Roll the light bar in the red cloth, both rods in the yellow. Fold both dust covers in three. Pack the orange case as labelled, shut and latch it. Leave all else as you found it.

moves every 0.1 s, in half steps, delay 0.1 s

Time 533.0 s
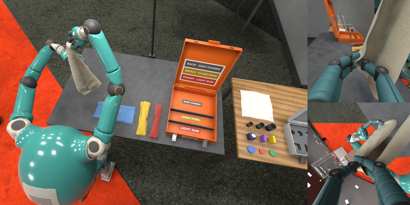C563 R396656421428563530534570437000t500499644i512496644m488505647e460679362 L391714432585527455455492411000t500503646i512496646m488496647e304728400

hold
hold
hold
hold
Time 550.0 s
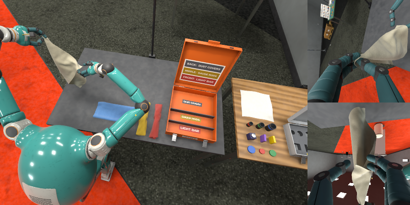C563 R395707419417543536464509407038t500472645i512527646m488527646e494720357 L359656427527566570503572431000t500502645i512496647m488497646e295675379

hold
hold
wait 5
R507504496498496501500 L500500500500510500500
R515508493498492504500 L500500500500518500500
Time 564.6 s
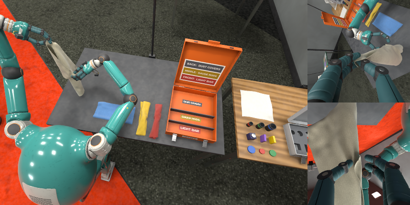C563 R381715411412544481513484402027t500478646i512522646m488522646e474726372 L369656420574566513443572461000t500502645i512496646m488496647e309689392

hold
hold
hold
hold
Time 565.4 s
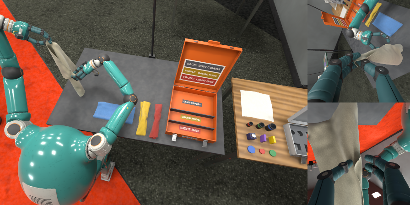C563 R381715411412544481513484402027t500478646i512522646m488522646e474726372 L369656420574566513443572461000t500502645i512496646m488496647e309689392

hold
hold
hold
hold
Rt500505500i500496500m500495500
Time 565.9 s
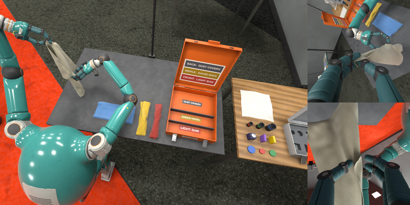C563 R381715411412544481513484402027t500478646i512522646m488522646e474726372 L369656420574566513443572461000t500502645i512496646m488496647e309689392

hold
Rt500505500i500496500
Rt500505500i500495500m500495500
Rt500505500m500495500
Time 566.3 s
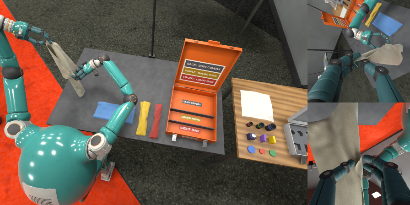C563 R381715411412544481513484402019t500482646i512518646m488517646e474726372 L369656420574566513443572461000t500502645i512496646m488496647e309689392

Rt500505500i500495500
Rt500505500i500495500m500495500
Rt500505500i500495500m500495500
Rt500505500i500495500m500495500
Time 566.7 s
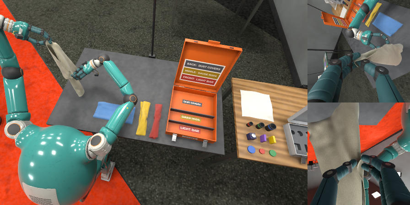C563 R381715411412544481513484402006t500489646i512512646m488512647e474726372 L369656420574566513443572461000t500502645i512496646m488496647e309689392

Rt500505500i500495500m500495500
Rt500505500i500495500m500495500
Rt500505500i500495500m500495500
Rt500507499i500494499m500494499
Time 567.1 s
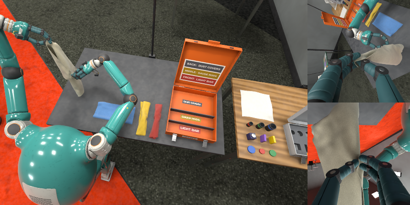C563 R381715411412544481513484402000t500492646i512509647m488508647e474726372 L369656420574566513443572461000t500502645i512496646m488496647e309689392

Rt500502499i500493499m500492499
Ri500492499m500496498
Rt500512495i500492497m500490496
Rt500524488i500485492m500483491
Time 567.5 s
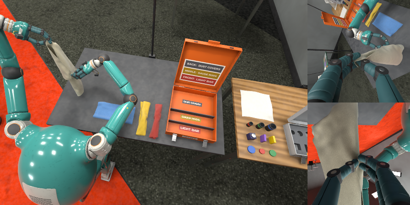C563 R381715411412544481513484402000t500491647i512506648m488507649e474726372 L369656420574566513443572461000t500502645i512496646m488496647e309689392

Rt500532480i500479487m500476487
Rt500531479i500478486m500476486
Rt500527482
Rm500479488
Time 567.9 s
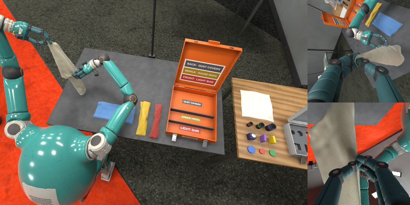C563 R381715411413544481513484402000t500499644i512502646m488503646e474726372 L369656420574566513443572461000t500502645i512496646m488496647e309689392

Ri500480489
hold
hold
hold
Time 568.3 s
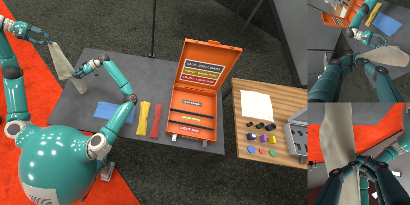C563 R381715411412544481513484402000t500500644i512502646m488503646e474726372 L369656420574566513443572461000t500502645i512496646m488496647e309689392

hold
hold
hold
hold
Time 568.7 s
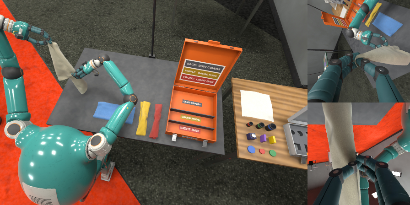C563 R381715411412544481513484402000t500500644i512502646m488503646e474726372 L369656420574566513443572461000t500502645i512496646m488496647e309689392

hold
hold
hold
hold
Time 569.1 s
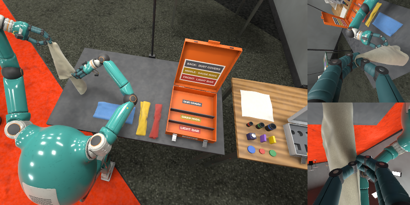C563 R381715411412544481513484402000t500500644i512502646m488503646e474726372 L369656420574566513443572461000t500502645i512496646m488496647e309689392

hold
hold
hold
hold
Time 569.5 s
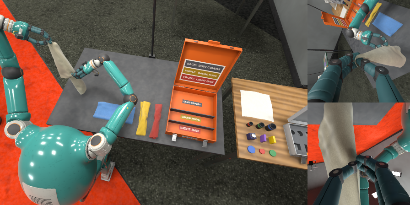C563 R381715411412544481513484402000t500500644i512502646m488503646e474726372 L369656420574566513443572461000t500502645i512496646m488496647e309689392

hold
hold
hold
hold
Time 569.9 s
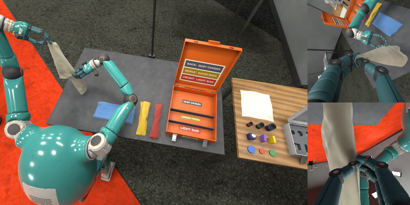C563 R381715411412544481513484402000t500500644i512502646m488503646e474726372 L369656420574566513443572461000t500502645i512496646m488496647e309689392

hold
hold
hold
hold
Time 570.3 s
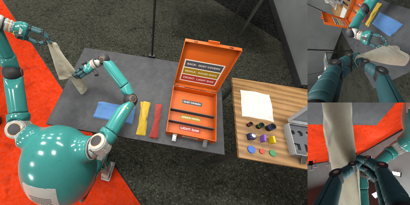C563 R381715411412544481513484402000t500500644i512502646m488503646e474726372 L369656420574566513443572461000t500502645i512496646m488496647e309689392

hold
hold
hold
hold
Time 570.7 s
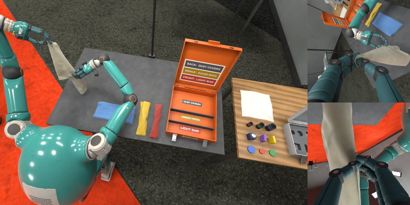C563 R381715411412544481513484402000t500500644i512502646m488503646e474726372 L369656420574566513443572461000t500502645i512496646m488496647e309689392

hold
hold
hold
hold
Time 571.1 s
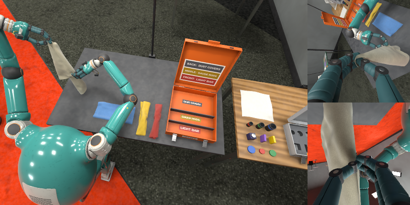C563 R381715411412544481513484402000t500500644i512502646m488503646e474726372 L369656420574566513443572461000t500502645i512496646m488496647e309689392

hold
hold
hold
hold
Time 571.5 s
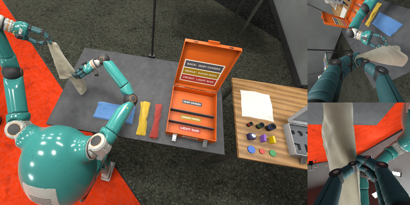C563 R381715411412544481513484402000t500500644i512502646m488503646e474726372 L369656420574566513443572461000t500502645i512496646m488496647e309689392

hold
hold
hold
hold
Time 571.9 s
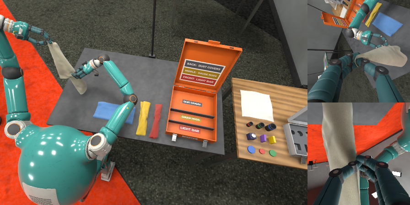C563 R381715411412544481513484402000t500500644i512502646m488503646e474726372 L369656420574566513443572461000t500502645i512496646m488496647e309689392

hold
hold
hold
hold
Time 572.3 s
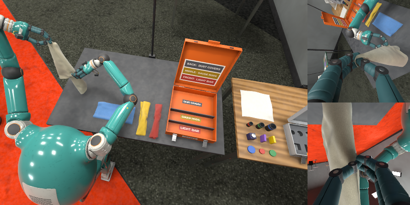C563 R381715411412544481513484402000t500500644i512502646m488503646e474726372 L369656420574566513443572461000t500502645i512496646m488496647e309689392

hold
hold
hold
hold
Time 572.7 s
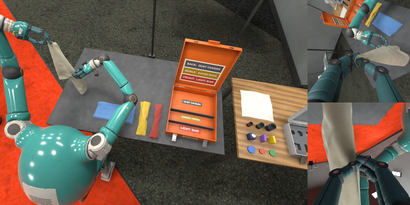C563 R381715411412544481513484402000t500500644i512502646m488503646e474726372 L369656420574566513443572461000t500502645i512496646m488496647e309689392

hold
hold
hold
hold
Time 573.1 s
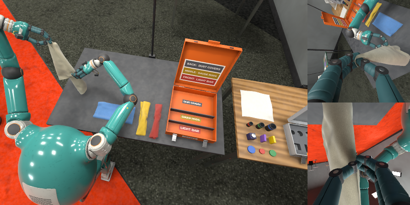C563 R381715411412544481513484402000t500500644i512502646m488503646e474726372 L369656420574566513443572461000t500502645i512496646m488496647e309689392

hold
R509498499501504497500
R518494499502506496500
R521492497502506496500e524486486
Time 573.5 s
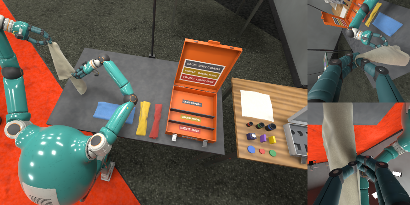C563 R382715411413546483511484402000t500500644i512502646m488503646e476726371 L369656420574566513443572461000t500502645i512496646m488496647e309689392

R522492498501506495500
R522492498501506495500
R521492497503506493500
R523494495503506493500
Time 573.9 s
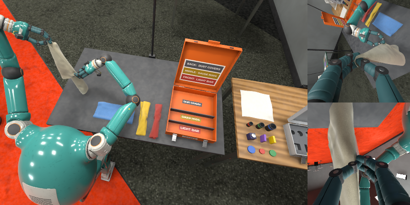C563 R387713410413548487507485401000t500500644i512502646m488503646e479723369 L369656420574566513443572461000t500502645i512496646m488496647e310689392

R521492497502506496500
R513496499
hold
hold
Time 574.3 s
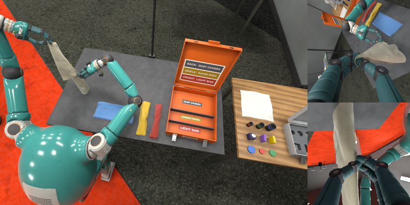C563 R391712410414551491503487401000t500500644i512502646m488503646e482722367 L369656420574566513443572462000t500502645i512496646m488496647e310689392

hold
hold
hold
hold
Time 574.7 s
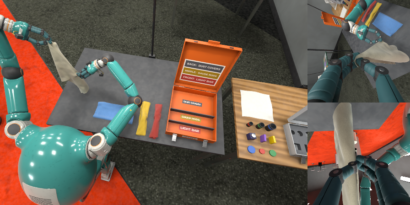C563 R391712410414551491503487401000t500500644i512502646m488503646e482722367 L369656420574566513443572461000t500502645i512496646m488496647e310689392

hold
hold
hold
hold
